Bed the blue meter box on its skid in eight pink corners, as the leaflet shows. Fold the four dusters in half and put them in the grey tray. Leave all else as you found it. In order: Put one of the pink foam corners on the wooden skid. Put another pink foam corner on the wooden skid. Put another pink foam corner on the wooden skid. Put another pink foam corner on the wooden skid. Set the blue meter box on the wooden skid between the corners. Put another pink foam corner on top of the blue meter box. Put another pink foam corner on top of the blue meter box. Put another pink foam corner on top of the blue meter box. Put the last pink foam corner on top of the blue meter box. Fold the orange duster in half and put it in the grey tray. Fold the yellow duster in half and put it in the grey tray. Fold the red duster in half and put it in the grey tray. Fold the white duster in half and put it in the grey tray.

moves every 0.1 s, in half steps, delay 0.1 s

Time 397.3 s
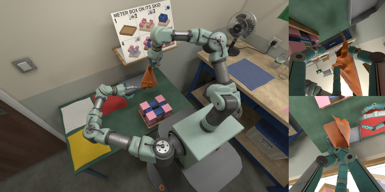C554 R514648427490598518407484533015t500511640i501486642m521507635e590596407 L480698413577547544449504586059t500538647i532481647m467481647e436669317

hold
hold
hold
hold
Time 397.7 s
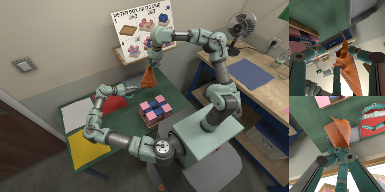C554 R514648427490598518407484533015t500511640i501486642m521507635e590596407 L480698413577547544449504586059t500538647i532481647m467481647e436669317

hold
hold
hold
hold
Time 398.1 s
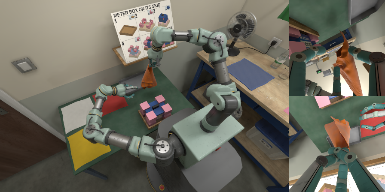C554 R514648427490598518407484533015t500511640i501486642m521507635e590596407 L480698413577547544449504586059t500538647i532481647m467481647e436669317

hold
hold
hold
hold
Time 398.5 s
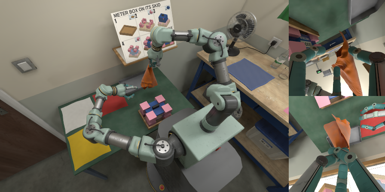C554 R514648427490598518407484533015t500511640i501486642m521507635e590596407 L480698413577547544449504586059t500538647i532481647m467481647e436669317

hold
hold
hold
hold
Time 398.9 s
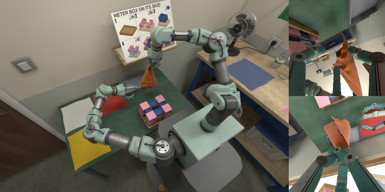C554 R514648427490598518407484533015t500511640i501486642m521507635e590596407 L480698413577547544449504586059t500538647i532481647m467481647e436669317

hold
hold
hold
hold
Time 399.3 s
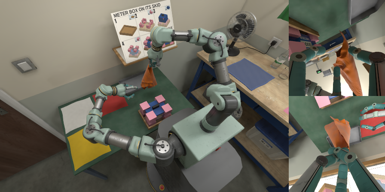C554 R514648427490598518407484533015t500511640i501486642m521507635e590596407 L480698413577547544449504586059t500538647i532481647m467481647e436669317

hold
hold
hold
hold
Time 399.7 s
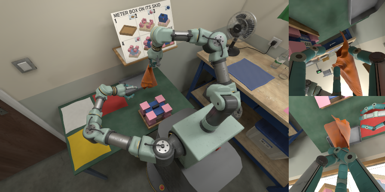C554 R514648427490598518407484533015t500511640i501486642m521507635e590596407 L480698413577547544449504586059t500538647i532481647m467481647e436669317

hold
R504498500500502500500
R504498500499506502500
R503498499499510502500
R503498499498514504500
